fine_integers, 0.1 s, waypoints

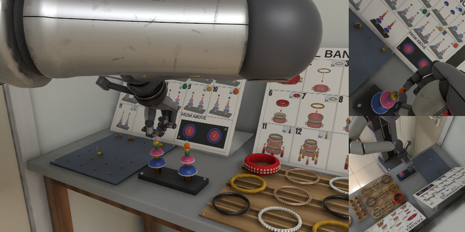R 452 -142 900, 2 14 -99, 99 -13 0, 2, tips 15 28 90, 15 47 92, 6 37 57, -8 35 50. Base. Camera -114 -461 1143, 86 42 -29, 43 -90 -3
45224,-14154,89978,-22913,-20082,-1566,178,1465,2781,9009,1535,4702,9216,558,3736,5656,-817,3492,5034,0,0,0

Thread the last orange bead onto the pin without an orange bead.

45224,-14154,88778,-23009,-19977,-1580,36,1480,3027,8904,1543,4397,9074,556,3742,5676,-815,3495,5024,-15,30,0
